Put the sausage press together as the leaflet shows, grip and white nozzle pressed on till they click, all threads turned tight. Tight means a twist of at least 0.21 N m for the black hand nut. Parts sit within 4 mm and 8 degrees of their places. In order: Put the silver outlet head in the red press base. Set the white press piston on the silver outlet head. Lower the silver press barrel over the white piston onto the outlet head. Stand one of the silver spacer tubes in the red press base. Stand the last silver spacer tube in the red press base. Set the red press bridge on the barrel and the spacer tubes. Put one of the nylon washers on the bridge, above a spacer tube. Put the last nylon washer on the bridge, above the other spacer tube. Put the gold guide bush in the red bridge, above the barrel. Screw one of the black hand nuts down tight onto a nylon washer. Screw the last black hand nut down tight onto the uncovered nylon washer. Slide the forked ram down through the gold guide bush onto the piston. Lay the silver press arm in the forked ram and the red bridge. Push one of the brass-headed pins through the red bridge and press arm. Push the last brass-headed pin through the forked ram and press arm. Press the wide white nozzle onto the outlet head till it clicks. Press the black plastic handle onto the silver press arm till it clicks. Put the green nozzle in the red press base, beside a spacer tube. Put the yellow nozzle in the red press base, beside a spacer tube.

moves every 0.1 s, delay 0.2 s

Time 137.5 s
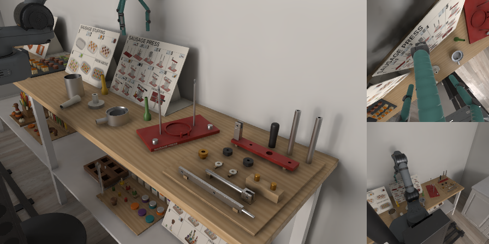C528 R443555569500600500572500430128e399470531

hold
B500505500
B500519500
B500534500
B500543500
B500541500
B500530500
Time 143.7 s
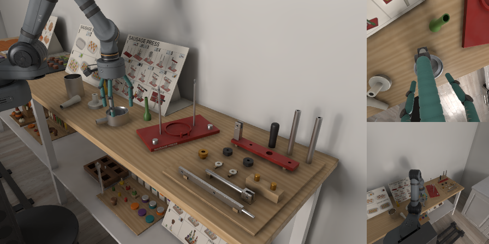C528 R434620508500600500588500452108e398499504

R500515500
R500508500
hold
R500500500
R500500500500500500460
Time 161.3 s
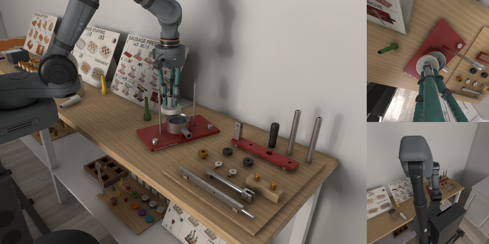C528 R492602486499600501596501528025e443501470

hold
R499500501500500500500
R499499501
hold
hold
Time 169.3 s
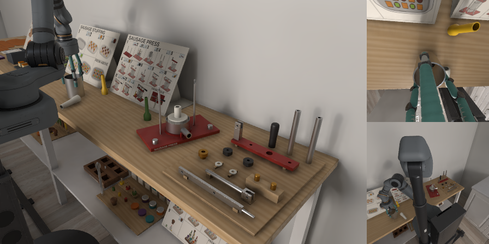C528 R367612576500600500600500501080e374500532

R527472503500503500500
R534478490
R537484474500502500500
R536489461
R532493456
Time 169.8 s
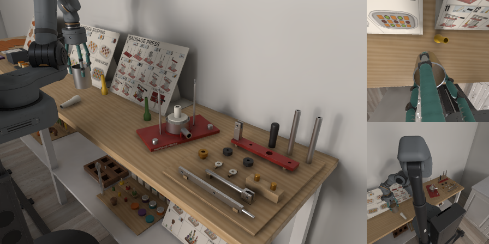C528 R382600572500600501600500498080e383495521

R523496464
R514498476
R506499488
hold
R500500500
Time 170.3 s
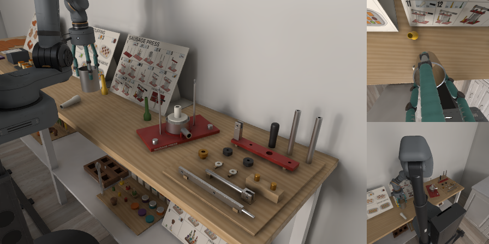C528 R393598556500600500600500497080e389492507

hold
hold
B500495500
B500486500
B500474500
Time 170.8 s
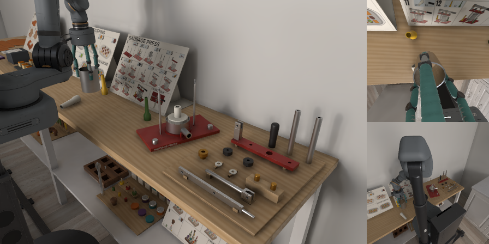C528 R394598556500600500600500497080e390492507

B500464500
B500455500
B499448500
B499442500
B500438500
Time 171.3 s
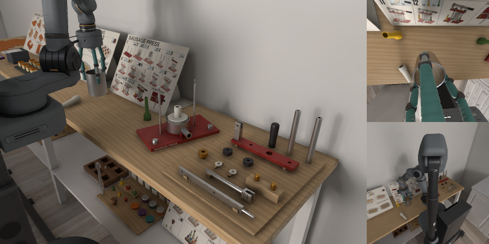C528 R408598541500600500600500497080e404492492

B500435499
B500434499
B500434500
B500437500
B500441500
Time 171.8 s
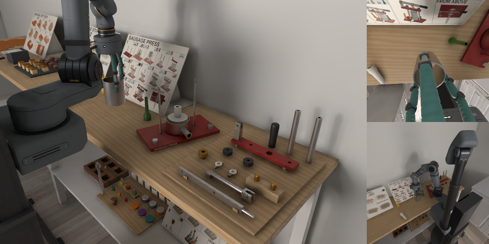C528 R434598516500600500600500497080e430492467

B500446500
B500453500
B500462500
B500471500
B500481500
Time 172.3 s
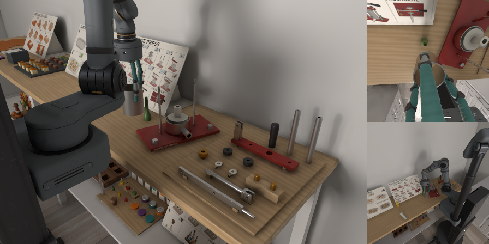C528 R454598496500600500600500497080e450492447

B500492500
hold
hold
hold
hold
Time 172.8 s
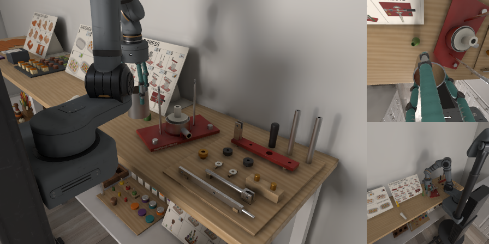C528 R457598493500600500600500497080e453492444

R508489501
R517480504
R534477509
R548477511
R556478509
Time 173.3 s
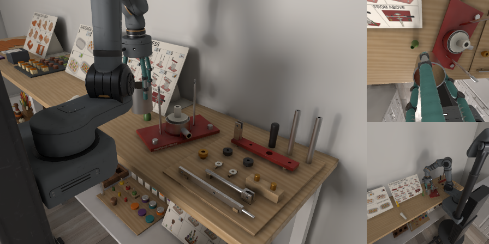C528 R465591495500600500600500497080e456492443

R555478502
R545477487
R533478474
R520492471
R512509475
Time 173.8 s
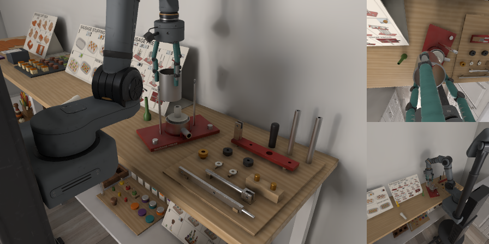C528 R491579492499600501600501497080e467492439

R506522484
R503529491
R501528495
R499522498
R499512499
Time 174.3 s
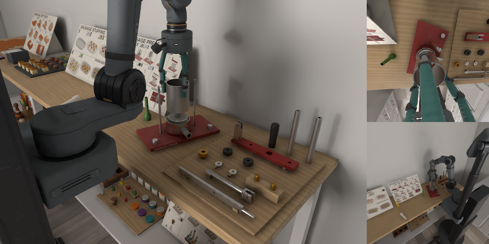C528 R495591484500600500600500497080e469492437

hold
hold
R500498500
hold
hold
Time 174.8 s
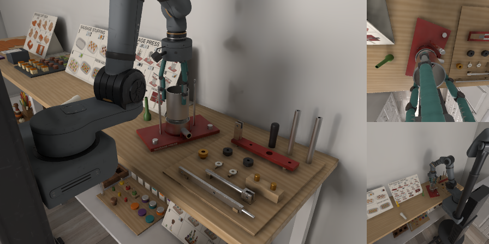C528 R495594484500600500600500497080e470493438

hold
R500499501
hold
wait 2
R499501500501500500500
R499503500
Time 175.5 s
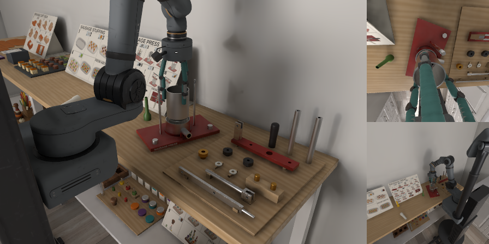C528 R495594484500600500600500497080e470493438

R500504500
R500504500
R500503500
R499503499
R499503499
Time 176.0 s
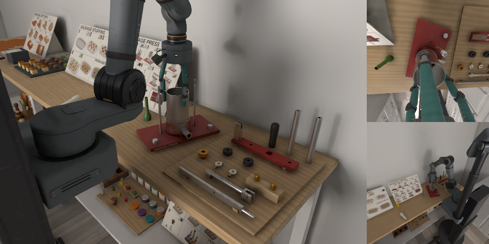C528 R495597484500600501600500497080e471493439

R500503500
R500502500
R500502500
R500502500
R500503500
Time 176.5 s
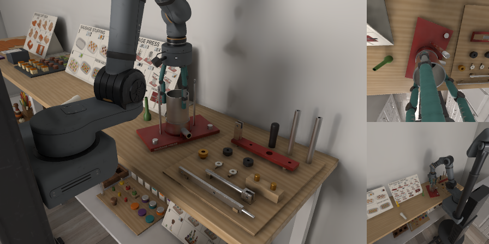C528 R495599484500600501600500497080e471493440

R500503500
R500504500
hold
hold
R500501499500500500514
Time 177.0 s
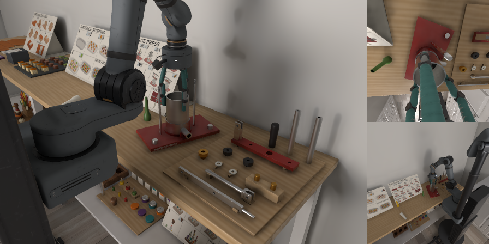C528 R495601484500600501600500497080e472494441

hold
hold
hold
R499498500
R499488500
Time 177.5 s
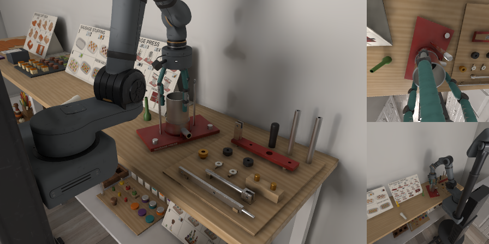C528 R495601484500600501600500497094e472494441

R500478500500500500460
R501470499500500500460
R502465497500500500460
R505464493499502499460
R510467487498503497460
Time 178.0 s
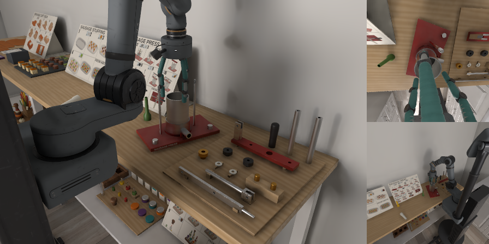C528 R495588483500600501600500497079e469492435

R523476483497505495466
R538486480496507494500
R551494479495509493500
R557499479495510491500
R559502479495510490500
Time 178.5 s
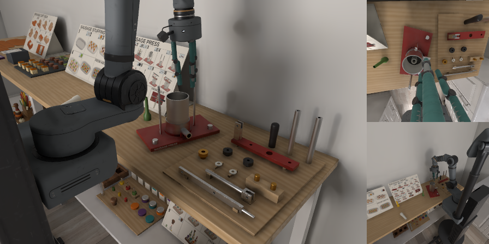C528 R511577474509599496599490486036e470491430

R559503479496509489500
R560505480497509489500
R561506481497509489500
R560506482497509489500
R559506482498509488500
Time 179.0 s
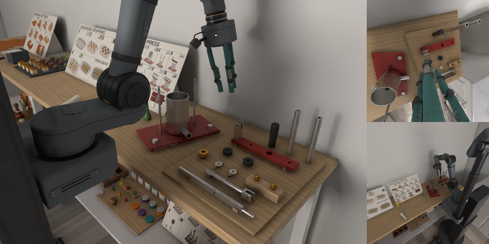C528 R546579463526595484590470469037e483495435

R556506482498508488500
R552506483498507489500
R544507486499506491500
R536507489500504493500
R528507491500503494500
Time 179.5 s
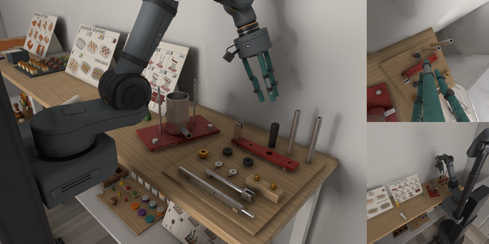C528 R574583454539589476578454458037e497502438

R521507493500502495500
R512505497
R504502499
hold
hold
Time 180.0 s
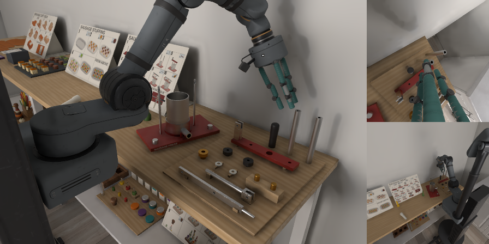C528 R581585451543587475575450456037e502505438

R504509497
R509518495500501500500
R511520494
R510517495500500499500
R505510497
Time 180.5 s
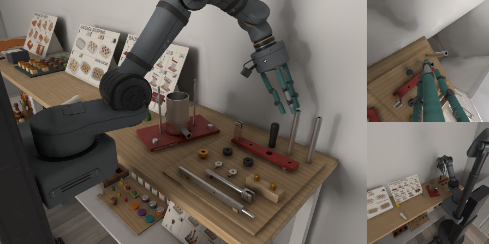C528 R584591449543587475574450455037e505507439

R501503500500500500463
hold
R500501500
hold
hold
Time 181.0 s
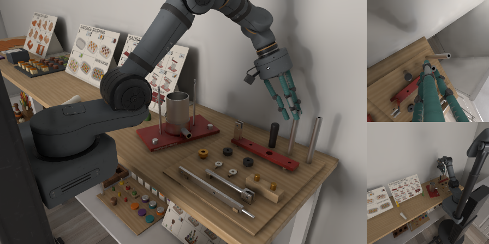C528 R586594449543586475574450456024e507508439

R500500500
hold
hold
R500498500
R499489499
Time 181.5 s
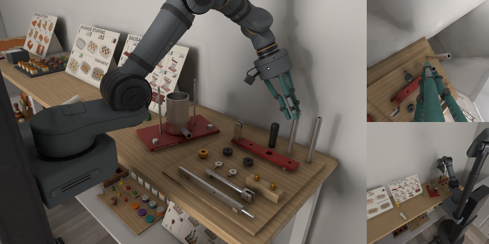C528 R586594449544586475574450456020e507508439

R497478499
R487468500
R476461502
R463463504
R453469504
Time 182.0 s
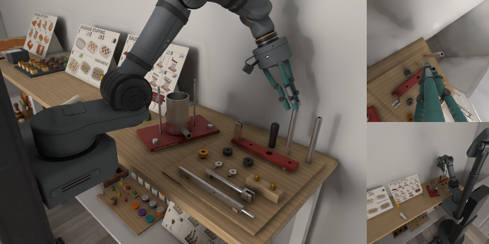C528 R579579449544586475574450455020e500503436

R447475503499501500500
R445479503
R444482504
R444483505
R445483506
